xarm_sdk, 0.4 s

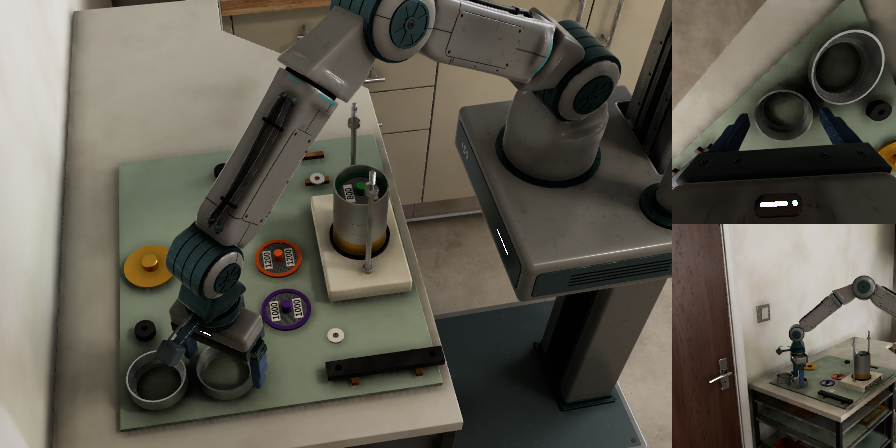R 608 263 45, 0 0 -100, 80 -60 0, 96. Base. Camera 580 893 1059, -13 -63 -76, -98 19 0
arm.set_servo_cartesian([608.2, 262.9, 45.5, -179.8, 0.0, 53.3])
arm.set_gripper_position(745)
base.move(0.0, 0.0, 0.0)

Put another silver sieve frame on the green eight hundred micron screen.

arm.set_servo_cartesian([607.7, 262.9, 33.8, -179.8, -0.1, 53.3])
base.move(-0.1, 0.0, 0.0)
